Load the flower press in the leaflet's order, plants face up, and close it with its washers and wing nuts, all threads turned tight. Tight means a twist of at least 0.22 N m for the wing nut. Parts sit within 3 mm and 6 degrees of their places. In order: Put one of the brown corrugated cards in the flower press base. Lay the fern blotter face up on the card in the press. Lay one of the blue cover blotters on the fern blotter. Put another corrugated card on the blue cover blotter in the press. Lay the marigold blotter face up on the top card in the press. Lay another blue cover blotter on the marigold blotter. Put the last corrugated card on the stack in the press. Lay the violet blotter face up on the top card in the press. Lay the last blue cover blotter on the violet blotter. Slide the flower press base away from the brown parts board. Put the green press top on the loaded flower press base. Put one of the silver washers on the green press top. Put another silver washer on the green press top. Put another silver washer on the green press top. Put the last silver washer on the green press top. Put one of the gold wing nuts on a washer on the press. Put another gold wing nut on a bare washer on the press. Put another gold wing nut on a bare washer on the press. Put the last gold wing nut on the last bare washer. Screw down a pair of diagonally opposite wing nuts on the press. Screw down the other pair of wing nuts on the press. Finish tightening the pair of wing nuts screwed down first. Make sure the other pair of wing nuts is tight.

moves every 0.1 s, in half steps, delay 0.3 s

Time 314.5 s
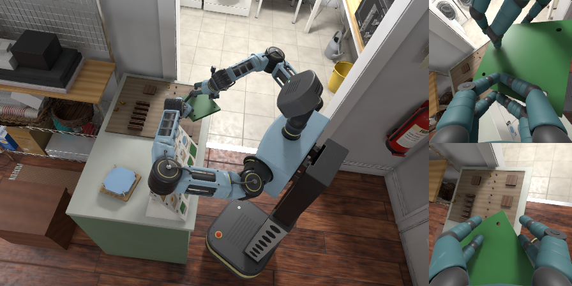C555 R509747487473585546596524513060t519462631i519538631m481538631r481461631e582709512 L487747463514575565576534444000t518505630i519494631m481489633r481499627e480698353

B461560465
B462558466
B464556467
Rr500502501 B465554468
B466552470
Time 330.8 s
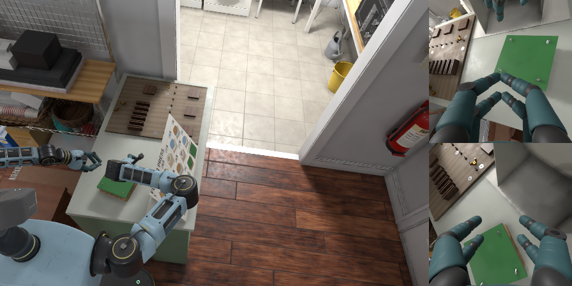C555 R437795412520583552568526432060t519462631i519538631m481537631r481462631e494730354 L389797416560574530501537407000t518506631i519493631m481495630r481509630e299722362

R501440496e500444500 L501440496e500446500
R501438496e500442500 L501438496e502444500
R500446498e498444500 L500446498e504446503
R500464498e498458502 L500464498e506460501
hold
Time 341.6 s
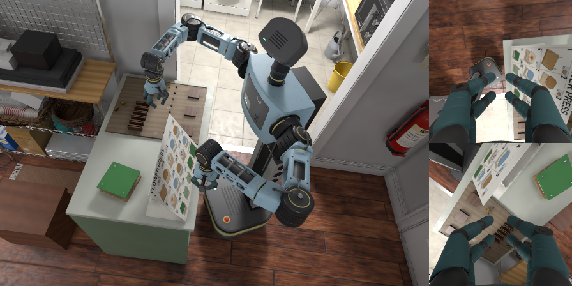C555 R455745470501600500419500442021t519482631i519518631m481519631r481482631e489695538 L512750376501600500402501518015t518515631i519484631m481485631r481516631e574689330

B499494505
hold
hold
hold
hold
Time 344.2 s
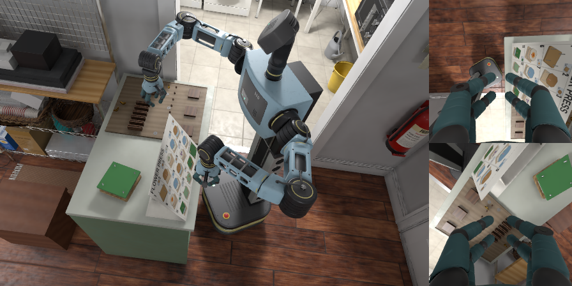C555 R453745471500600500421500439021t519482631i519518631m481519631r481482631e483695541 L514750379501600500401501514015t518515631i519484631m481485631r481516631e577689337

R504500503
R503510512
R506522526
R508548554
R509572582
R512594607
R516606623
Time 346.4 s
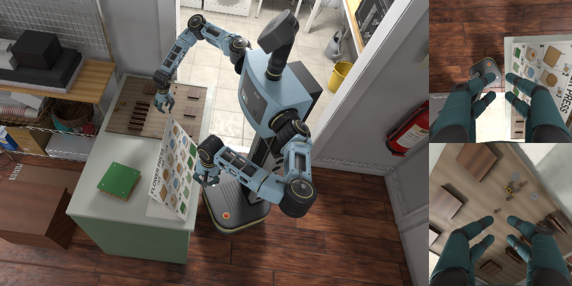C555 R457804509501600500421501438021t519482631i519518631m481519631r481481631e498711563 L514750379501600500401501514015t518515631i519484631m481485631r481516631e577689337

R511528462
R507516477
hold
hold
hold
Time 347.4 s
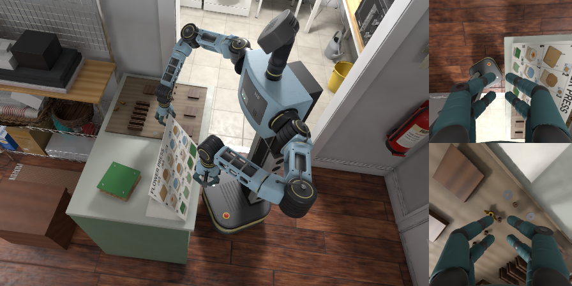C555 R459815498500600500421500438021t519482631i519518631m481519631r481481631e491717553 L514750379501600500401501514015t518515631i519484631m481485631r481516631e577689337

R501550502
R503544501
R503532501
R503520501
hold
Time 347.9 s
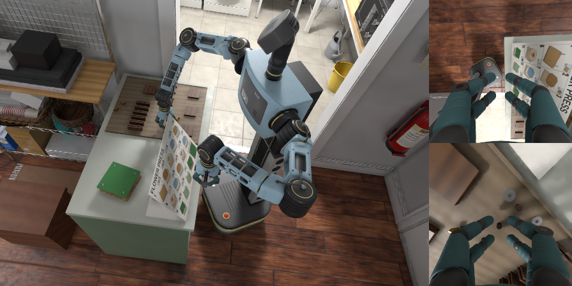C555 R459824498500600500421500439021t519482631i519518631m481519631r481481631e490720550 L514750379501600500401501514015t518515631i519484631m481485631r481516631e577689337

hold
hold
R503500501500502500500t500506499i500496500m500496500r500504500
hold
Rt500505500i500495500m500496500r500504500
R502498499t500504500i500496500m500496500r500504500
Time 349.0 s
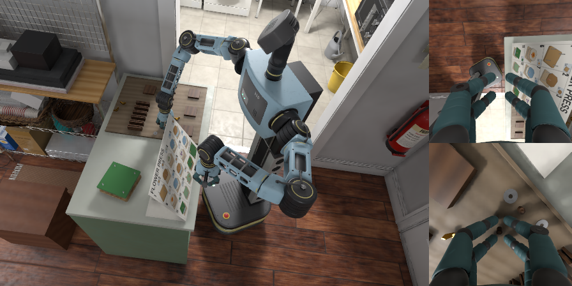C555 R459827498500600500420500439006t519490631i519512631m481512631r481488631e489722548 L514750379501600500401501514015t518515631i519484631m481485631r481516631e577689337

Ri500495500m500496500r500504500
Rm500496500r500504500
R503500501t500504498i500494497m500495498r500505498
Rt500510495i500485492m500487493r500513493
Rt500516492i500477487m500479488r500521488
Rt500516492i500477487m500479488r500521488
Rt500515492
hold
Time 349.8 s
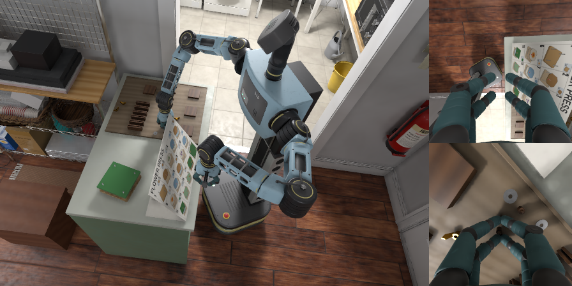C555 R459827498500600500420500439000t519495631i519507631m481506631r481494631e489722548 L514750379501600500401501514015t518515631i519484631m481485631r481516631e577689337

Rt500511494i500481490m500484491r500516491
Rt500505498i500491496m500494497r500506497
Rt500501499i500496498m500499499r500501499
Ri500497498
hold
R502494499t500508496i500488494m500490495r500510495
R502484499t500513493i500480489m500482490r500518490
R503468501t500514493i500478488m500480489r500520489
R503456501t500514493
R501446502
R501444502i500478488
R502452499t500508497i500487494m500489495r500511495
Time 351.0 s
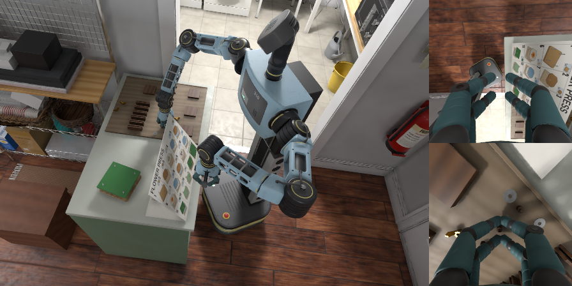C555 R459824498500600500420500439000t519496630i519506630m481505630r481495630e490721549 L514750379501600500401501514015t518515631i519484631m481485631r481516631e577689337

R502466499t500501499i500496498m500499499r500501499
R502480499t500501499i500497498
hold
Rt500502499m500498499r500502499
hold
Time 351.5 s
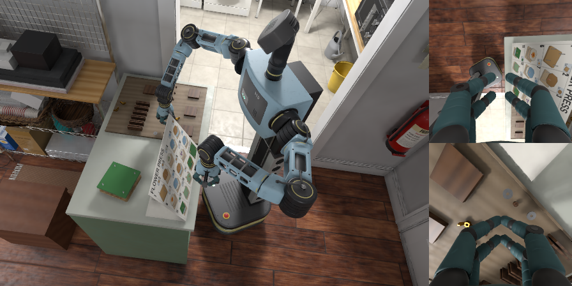C555 R459815498500600500420500439000t519495631i519507631m481506630r481494630e491717553 L514750379501600500401501514015t518515631i519484631m481485631r481516631e577689337

hold
Rt500499501i500499500m500501501r500499501
Rt500485505i500515505m500515505r500485505
Rt500462506i500534507m500532506r500468506
Rt500447501i500546503m500550502r500450502
Ri500540499m500546498r500454498
Rt500473494i500533494m500533495r500467495
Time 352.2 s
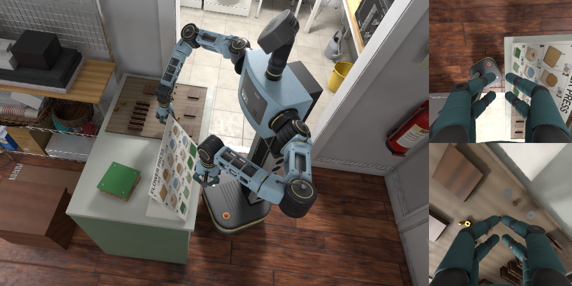C555 R459815498500600500420500439012t519486634i519514633m481514633r481486633e491717553 L514750379501600500401501514015t518515631i519484631m481485631r481516631e577689337

hold
Ri500511496
Rt500499499i500504498
Rt500512500i500489499m500489499r500511499
R504500498500502500500t500513500m500488500r500512500
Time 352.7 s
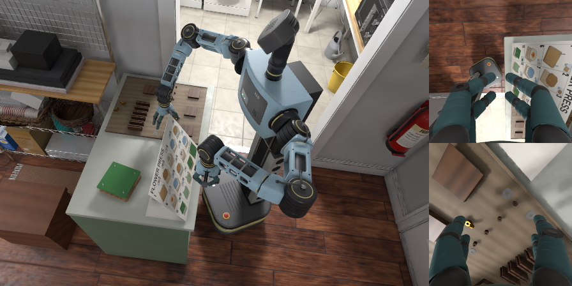C555 R459815498500600500420500439112t519434632i519565632m481565632r481435632e491717553 L514750379501600500401501514015t518515631i519484631m481485631r481516631e577689337

R506504495500508500500t500511499i500489499m500490499r500510499
R511508490500512500500t500510499i500490499m500490499r500510499
R516512486500518500500t500511498i500489500m500490500r500510500
R517514485500520500500t500513491i500488494m500489496r500511496
R517512485500520500500t500516485i500487488m500488490r500512490
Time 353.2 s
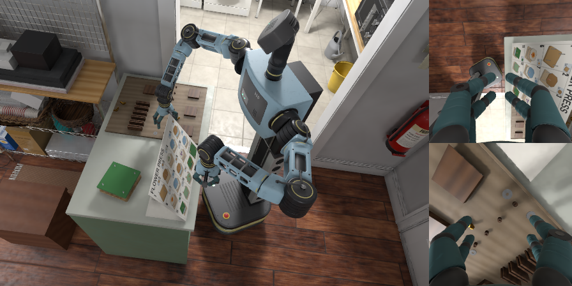C555 R459815498500600500419500441092t519447631i519554631m481555631r481445631e491717553 L514750379501600500401501514015t518515631i519484631m481485631r481516631e577689337

R516510486500518500500t500515484i500483483m500485485r500515485
R511508490498514501500t500512488i500486485m500485484r500515484
Rt500509492i500489489m500488487r500512487
Rt500508496i500491493m500491491r500509491
Rt500509498i500492496m500492495r500508495
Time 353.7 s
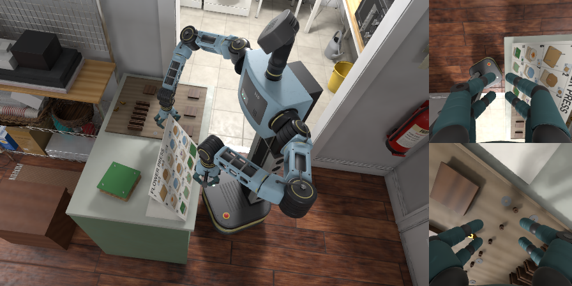C555 R462818495500600500412500452048t519470615i519534619m481536621r481464621e490719551 L514750379501600500401501514015t518515631i519484631m481485631r481516631e577689337

R503500501500500500500t500504499i500491498m500491497r500509497
Rt500502499i500500499m500499499r500501499
Rt500505498i500496497m500496497r500504497
R502498499t500501500i500498499m500498499r500502499
Rt500503498i500492497m500493497r500507497
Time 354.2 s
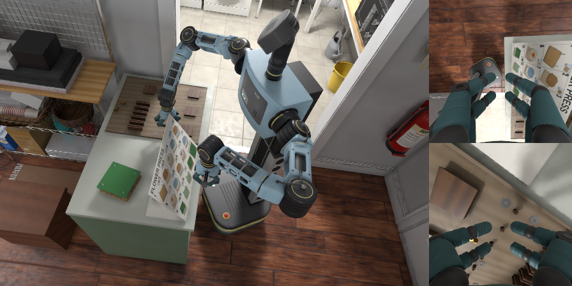C555 R462818495500600500411500454023t519481609i519520610m481521609r481479609e490719551 L514750379501600500401501514015t518515631i519484631m481485631r481516631e577689337

Rt500499501i500498501m500497501r500503501
Rt500502499i500498499m500498499r500502499
Rt500499501i500501501m500501501r500499501
R501500497i500501501m500500501r500500501
R502504495t500499501
R501508488m500500501r500500501
R500510482
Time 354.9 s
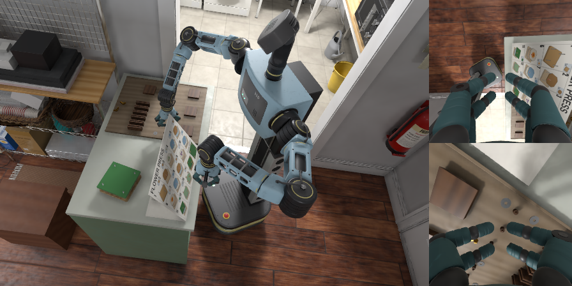C555 R462818495500600500411500454016t519484608i519516608m481517608r481483608e490719551 L514750379501600500401501514015t518515631i519484631m481485631r481516631e577689337

R501512478
R501512478
R501512479e486504475
R500510487
R500506491
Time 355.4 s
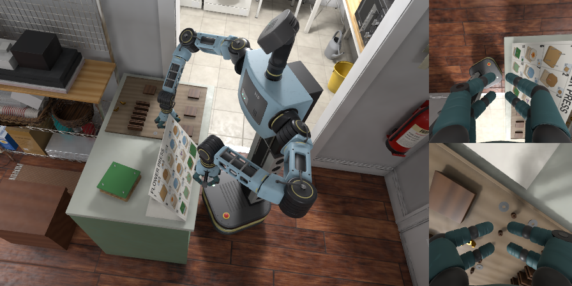C555 R462820492500600500411500454018t519483609i519517609m481517609r481483609e489720549 L514750379501600500401501514015t518515631i519484631m481485631r481516631e577689337

hold
hold
R502498499
hold
hold
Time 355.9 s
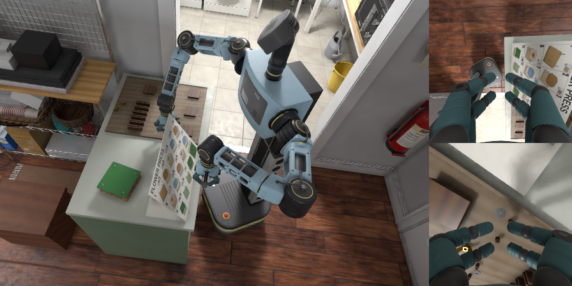C555 R462822489500600500411500454018t519483609i519517609m481517609r481483609e487721546 L514750379501600500401501514015t518515631i519484631m481485631r481516631e577689337

hold
R501516502
R501536502
R501552502
R501556502
R503548501
R503536501
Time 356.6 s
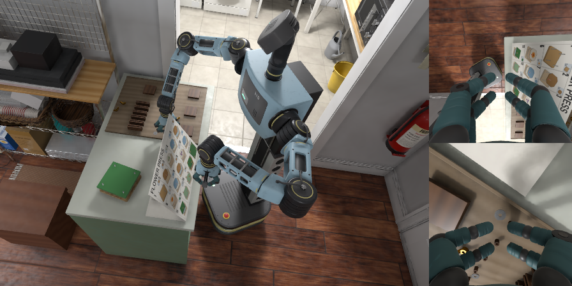C555 R462825489500600500411500454018t519483609i519517609m481517609r481483609e487722545 L514750379501600500401501514015t518515631i519484631m481485631r481516631e577689337

R503520501
Rt500505500i500495500m500495500r500505500
hold
Rt500505500
Rt500505500i500495500m500495500r500505500
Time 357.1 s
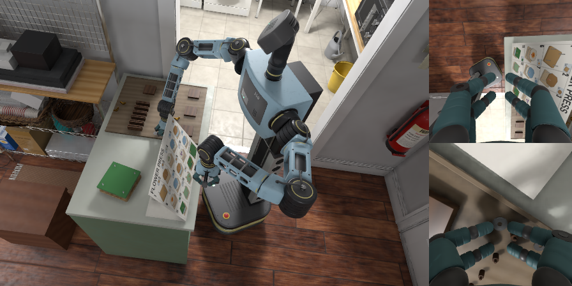C555 R462833489500600500411500454018t519483609i519517609m481517609r481483609e487727541 L514750379501600500401501514015t518515631i519484631m481485631r481516631e577689337

Rt500499500i500501500m500495500r500505500
Rt500499500m500495500r500505500
Rm500495500r500505500
Rm500495500r500505500
Rt500501499i500498499m500499499r500501499
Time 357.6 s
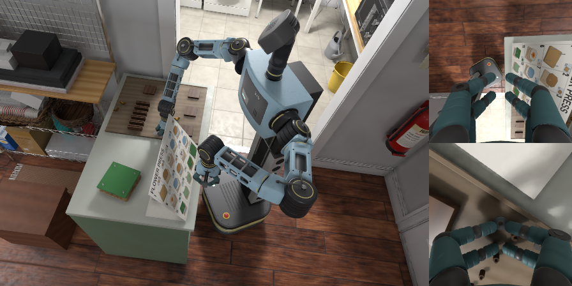C555 R462833489500600500411500454010t519487609i519514609m481510609r481490609e487727541 L514750379500600500401500514015t518515631i519484631m481485631r481516631e577689337

Rt500503498i500495497m500497497r500503497
Rt500504498i500494497
Ri500495498
R501498502
R501488502
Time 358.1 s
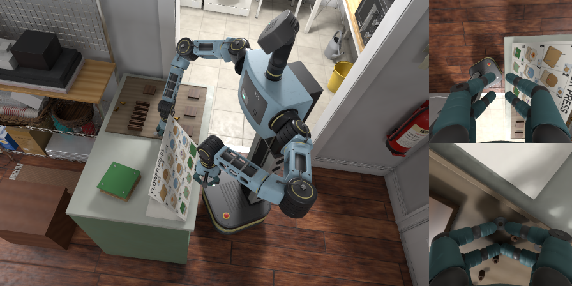C555 R462833489500600500411500454010t519487608i519513608m481506608r481494608e487727541 L514750379501600500401501514015t518515631i519484631m481485631r481516631e577689337

R501472502
R500444504500506500500
R497420512500514500500
R490394531500532500500
R483382552502552499500
R473388574502574499500
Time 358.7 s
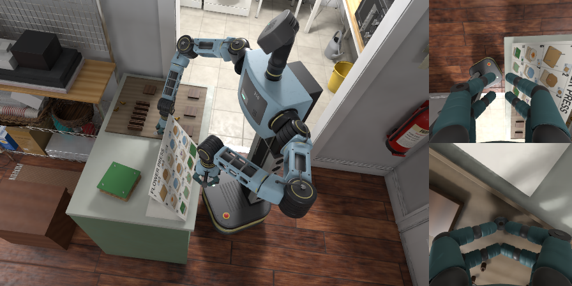C555 R462828490500600500411500455010t519488608i519514609m481506608r481494608e487725543 L514750379501600500401501514015t518515631i519484631m481485631r481516631e577689337

R465406591500592500500i500494496
R460438607499610498500
R456464618499620498500
R453484626501628497500
R452494628502630499500
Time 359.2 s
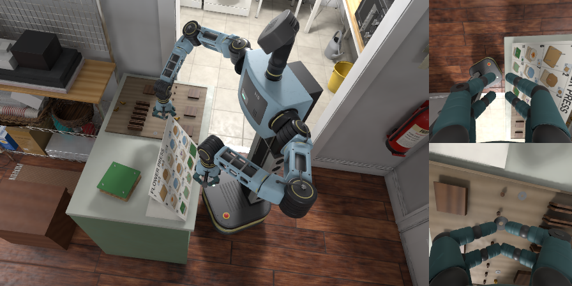C555 R457808502499600500400499496010t519488608i519514609m481506608r481494608e493715556 L514750379501600500401501514015t518515631i519484631m481485631r481516631e577689337

R450496629502630499500
R453498626503626501500
R460498609501610502500
R470498587501588502500
R482498555501556502500e501494502
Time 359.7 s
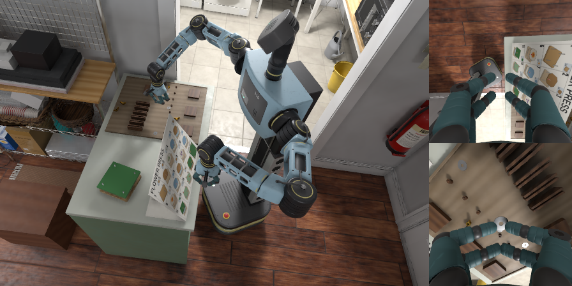C555 R447805526501600500433501574010t519488608i519514609m481506608r481494608e501712565 L514750379501600500401501514015t518515631i519484631m481485631r481516631e577689337

hold
Rt500502499i500493495
hold
hold
R502498499
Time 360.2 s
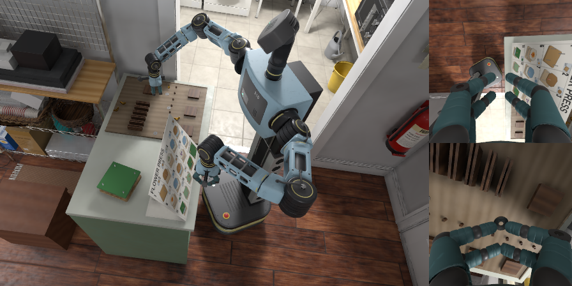C555 R442805540500600499475501597010t519488608i519514609m481506608r481494608e503711567 L514750379501600500401501514015t518515631i519484631m481485631r481516631e577689337

B500501501
B503508509
B508521522
B512536537
Rt500504498i500495497 B515547548
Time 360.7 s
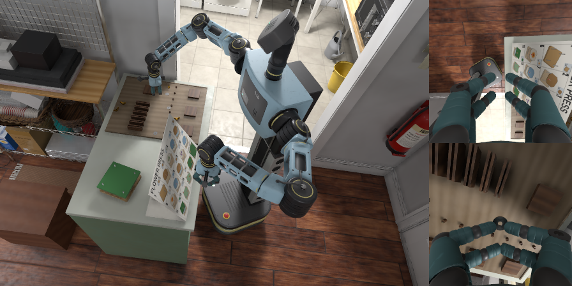C555 R442805540500600500475500597010t519487609i519513608m481506608r481494608e502711566 L514750379501600500401501514015t518515631i519484631m481485631r481516631e578689337

B517552554
B517552554
B515546548
B512535538
B507521523
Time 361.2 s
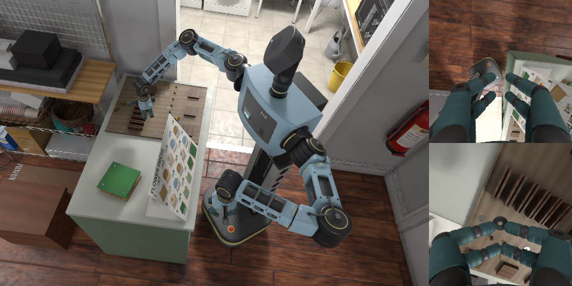C555 R434804491500600500459500591010t519487609i519513608m481506608r481494608e491711533 L531751344501600501400501498015t518515631i519484631m481485631r481516631e598690317

B504509511
B510506512
B522511524
B533519537
B541525547
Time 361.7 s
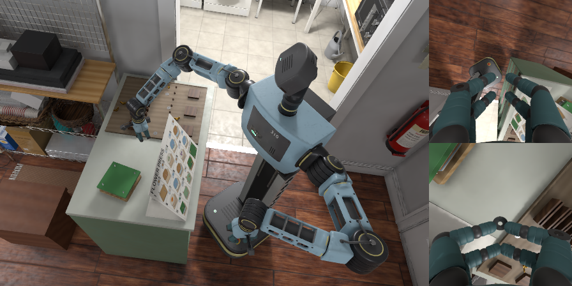C555 R433804463500600500451500587010t519487609i519513609m481506608r481494608e485711505 L545750326500600500401500488015t518515631i519484631m481485631r481516631e616689303

B545528552
B544528551
B539524545
B530518535
B518510521
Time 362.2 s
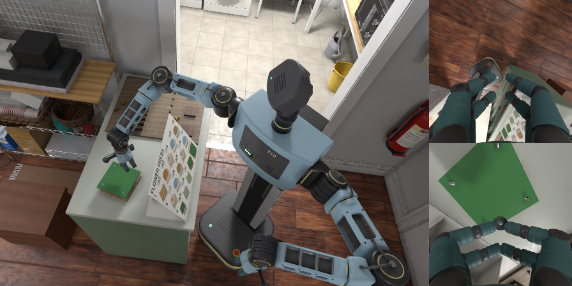C555 R421805421500600500439500579010t519487609i519513609m481506608r481494608e467711470 L551750301501600501403501474015t518515631i519484631m481485631r481516631e627689289

hold
hold
hold
hold
hold
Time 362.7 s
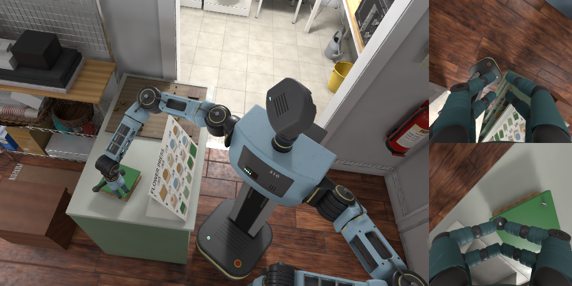C555 R418805388500600500431500572010t519487609i519513609m481506608r481494608e458711442 L560750284500600501407500464015t518515631i519484631m481485631r481516631e636689279

hold
hold
hold
hold
hold
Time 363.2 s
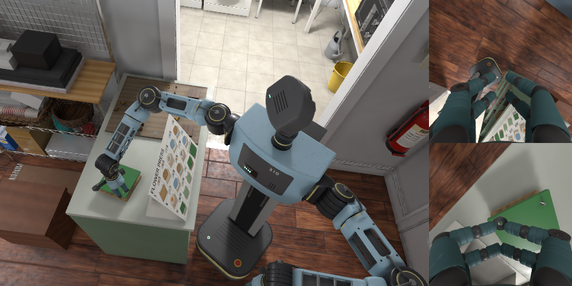C555 R418805389500600500431500572010t519487609i519513609m481506608r481494608e458711442 L559750284501600501407501464015t518515631i519484631m481485631r481516631e635689279

Rt500504497i500496498
hold
hold
R481508515500518500500
R458518531500540500500
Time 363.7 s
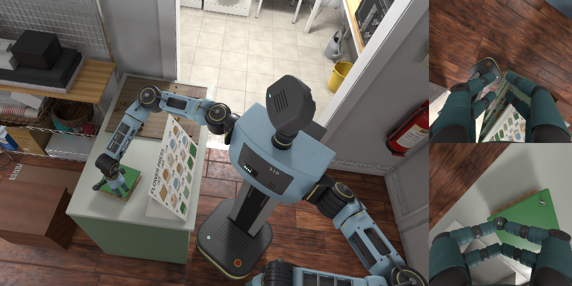C555 R418805389500600500431500572010t519487609i519513609m481506608r481494608e458711442 L559750285500600500407501464015t518515631i519484631m481485631r481516631e635689279

R432532547500562500500
R418542556500574502500
R424540552500568502500
R439532544500556502500
R464518527
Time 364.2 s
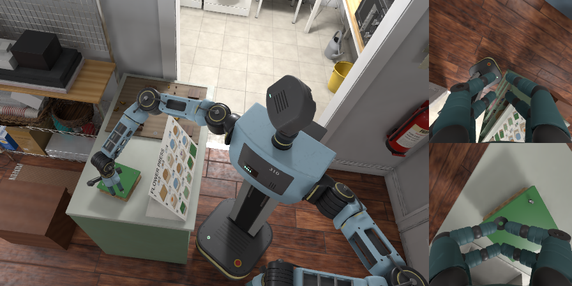C555 R412807393501600500444500583010t519488609i519514610m481506608r481494608e457712440 L559750284500600500407500464015t518515631i519484631m481485631r481516631e635689279

R483508515500518502500i500494496
hold
hold
R502498500502500502500
hold
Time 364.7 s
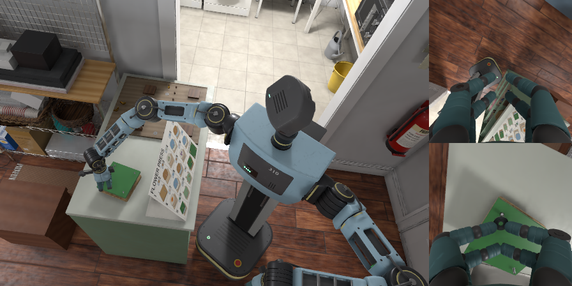C555 R401813400501600500475501597010t519488609i519514610m481506608r481494608e456717434 L559750284501600500407501464015t518515631i519484631m481485631r481516631e636689279

hold
hold
hold
R502502502
R502506502
